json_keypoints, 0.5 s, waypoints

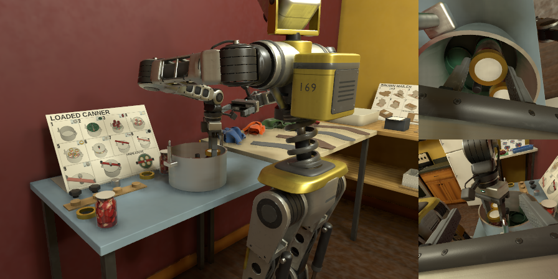R 394 -148 260, -17 98 -12, 98 18 0, 100. L 368 -6 126, 0 0 -100, -82 57 0, 59. Base. Camera -482 821 469, 70 -67 -24, -69 -73 0
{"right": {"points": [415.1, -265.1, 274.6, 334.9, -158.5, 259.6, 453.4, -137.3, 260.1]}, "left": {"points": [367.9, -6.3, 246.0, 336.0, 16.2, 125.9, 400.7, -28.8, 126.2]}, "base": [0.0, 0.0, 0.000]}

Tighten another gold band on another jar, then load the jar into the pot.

{"right": {"points": [415.0, -265.1, 274.7, 334.8, -158.5, 259.8, 453.3, -137.2, 260.2]}, "left": {"points": [366.8, -7.4, 229.4, 339.1, 12.2, 109.3, 395.3, -27.0, 109.5]}}
